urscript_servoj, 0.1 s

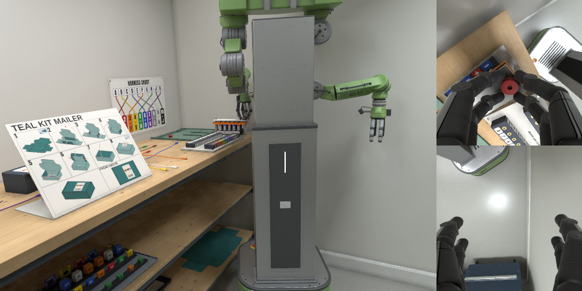R joints 98 -44 65 78 137 123 67, 40 -479 37, 0 0 -100, 89 -46 0, 126, tips 18 -74 147, 18 74 147, -18 74 147, -18 -74 147. L joints -7 -41 86 60 48 -132 88, 418 155 111, 0 0 -100, -84 -54 0, 12, tips 19 14 147, 18 -14 147, -18 -15 146, -18 15 147. Torso joints 815. Base. Camera -1508 200 370, 97 6 -22, 5 -100 -5
servoj([1.7141, -0.7701, 1.1427, 1.3531, 2.3980, 2.1435, 1.1674]) # right
rq_move(0) # right
set_thumb([0.018, -0.074, 0.147]) # right
set_index([0.018, 0.074, 0.147]) # right
set_middle([-0.018, 0.074, 0.147]) # right
set_ring([-0.018, -0.074, 0.147]) # right
servoj([-0.1203, -0.7098, 1.4948, 1.0427, 0.8447, -2.2994, 1.5363]) # left
rq_move(231) # left
set_thumb([0.019, 0.014, 0.147]) # left
set_index([0.018, -0.014, 0.147]) # left
set_middle([-0.018, -0.015, 0.146]) # left
set_ring([-0.018, 0.015, 0.147]) # left
set_torso([0.815])
set_base([0.000, 0.000, 0.0000])

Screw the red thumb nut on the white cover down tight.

servoj([1.7142, -0.7691, 1.1409, 1.3527, 2.3992, 2.1416, 1.1684]) # right
servoj([-0.1221, -0.7148, 1.4969, 1.0425, 0.8375, -2.2930, 2.0042]) # left
rq_move(247) # left
set_thumb([0.019, 0.009, 0.147]) # left
set_index([0.018, -0.009, 0.147]) # left
set_middle([-0.018, -0.011, 0.146]) # left
set_ring([-0.018, 0.010, 0.147]) # left
set_base([0.000, 0.000, -0.0001])
